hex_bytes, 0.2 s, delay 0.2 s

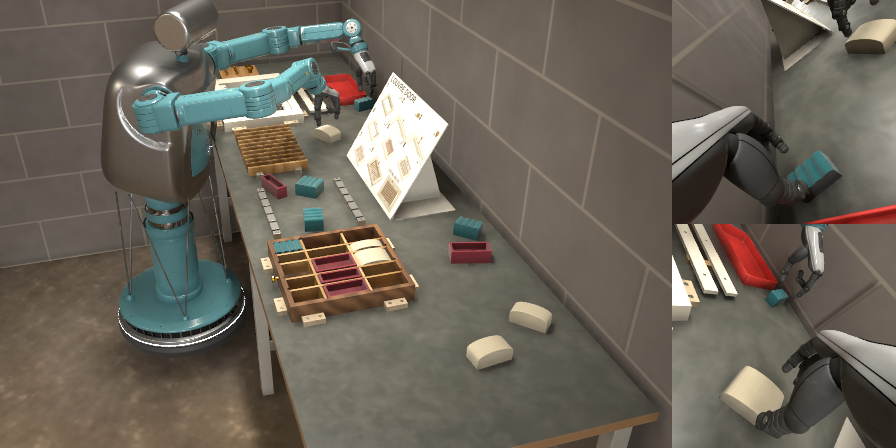R -42 906 2172, 0 100 0, 72 0 69, 42, tips 15 8 124, 15 85 125, 7 44 74. L 93 906 2431, 0 100 0, -54 0 84, 28, tips 15 -17 124, 15 -76 125, 6 -43 75. Base. Camera 978, -1 52 86, 100 2 0

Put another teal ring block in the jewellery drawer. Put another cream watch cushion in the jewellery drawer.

81C8068797F28047F291C80080080080080080080080080081A842886800800800B5F800800800800800800800800800800800800
